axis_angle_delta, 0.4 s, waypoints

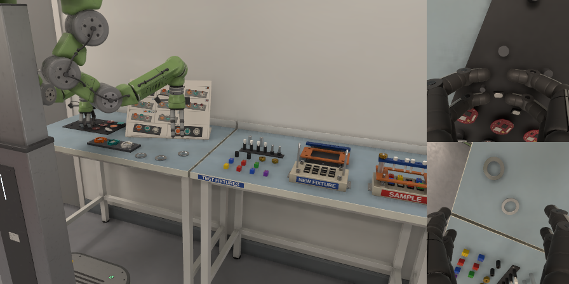R 372 -367 135, 0 0 -100, 89 46 0, 126, tips 18 -74 147, 18 74 147, -18 74 147, -18 -74 147. L 530 257 3, 0 0 -100, 90 44 0, 20, tips 18 18 130, 18 -17 130, -18 -18 130, -18 18 130. Base. Camera -878 -1041 612, 87 35 -36, 38 -92 1

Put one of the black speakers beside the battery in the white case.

right position: 0.0 0.0 0.0
left position: 0.0 0.0 -0.1; gripper: 0.9; thumb: 0.0 -0.6 0.0; index: 0.0 0.6 0.0; middle: 0.0 0.4 0.0; ring: 0.0 -0.4 0.0
base: 0.0 0.0 0.0
